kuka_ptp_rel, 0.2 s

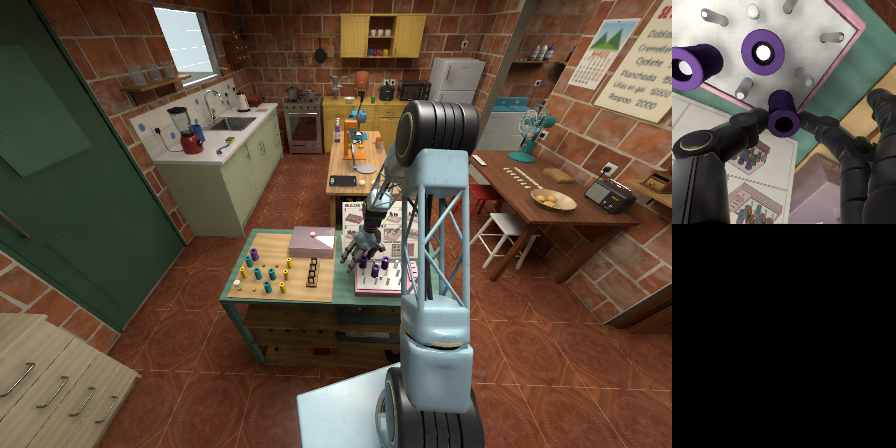R joints 19 37 6 112 1 33 -117, 648 -125 971, -1 8 -100, -22 97 8, 27, tips 0 -27 175, 30 95 176, 0 24 178, -30 95 176. Torso joints 606. Base. Head -15 41. Camera 22 180 1766, 73 -20 -65, -27 -96 0

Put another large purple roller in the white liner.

PTP_REL {A1 0.08, A2 0.21, A3 0.03, A4 -0.03, A5 -0.03, A6 -0.16, A7 -0.05}
GRIP(12.3)
